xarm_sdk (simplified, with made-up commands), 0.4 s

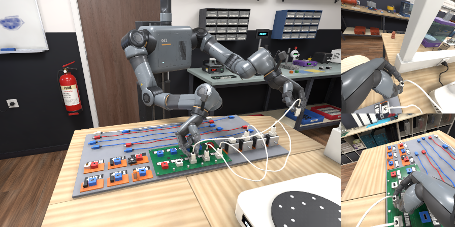R 624 -296 47, 67 -24 -70, -63 -69 -37, 0, tips 12 33 123, 24 54 123, 6 45 64, -14 43 56. L 773 63 176, 56 -44 -70, -38 -89 25, 0, tips 14 -35 123, 24 -58 125, 6 -45 63, -14 -43 56. Base. Camera 1033 -676 444, -74 53 -41, 58 81 -1
right.set_servo_cartesian([623.6, -295.7, 47.3, -152.3, -37.5, -60.1])
right.set_gripper_position(0)
right.move_thumb(12.5, 33.2, 122.7)
right.move_index(24.2, 54.1, 123.3)
right.move_middle(5.6, 44.7, 63.5)
right.move_ring(-13.6, 43.4, 56.1)
left.set_servo_cartesian([773.4, 62.6, 175.6, 160.5, -41.9, -10.0])
left.set_gripper_position(2)
left.move_thumb(14.0, -34.9, 123.0)
left.move_index(24.5, -58.1, 124.8)
left.move_middle(5.6, -45.1, 63.3)
left.move_ring(-13.6, -43.3, 56.0)
base.move(0.0, 0.0, 0.0)

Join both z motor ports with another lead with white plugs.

right.set_servo_cartesian([625.7, -297.6, 34.7, -155.9, -38.2, -55.7])
right.set_gripper_position(4)
right.move_thumb(19.5, 57.2, 113.7)
right.move_index(22.2, 33.1, 113.3)
right.move_middle(5.6, 44.3, 63.7)
right.move_ring(-13.5, 43.5, 56.1)
left.set_servo_cartesian([775.3, 61.4, 174.3, 160.5, -41.8, -10.1])
left.set_gripper_position(0)
left.move_thumb(17.1, -45.2, 120.2)
left.move_index(23.5, -47.8, 121.2)
left.move_middle(5.6, -44.6, 63.4)
left.move_ring(-13.4, -42.8, 56.3)
